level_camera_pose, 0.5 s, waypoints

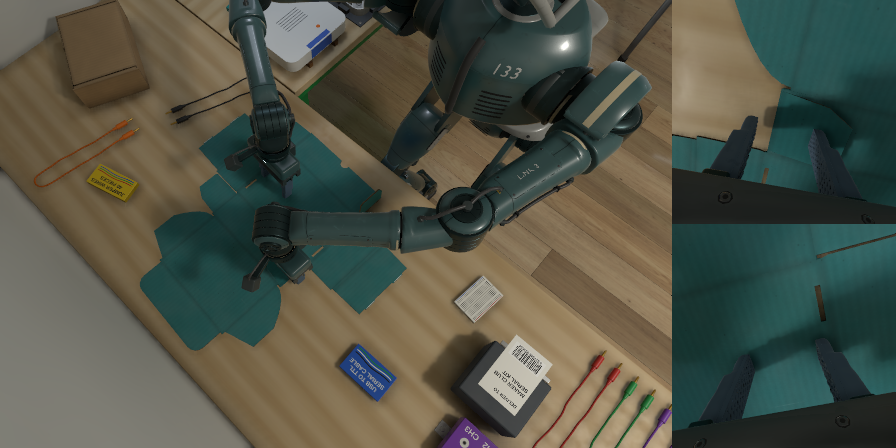R -150 929 469, -8 99 -8, -68 0 74, 60. L -113 921 271, 2 100 -3, -69 3 73, 50. Base. Camera 1725, -2 93 37, 100 2 0
R463732367492599492432500574060 L472730318502600497431503573050 B500500500

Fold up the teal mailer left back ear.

R463736367493599492432501574060 L474728320502600497431504573050
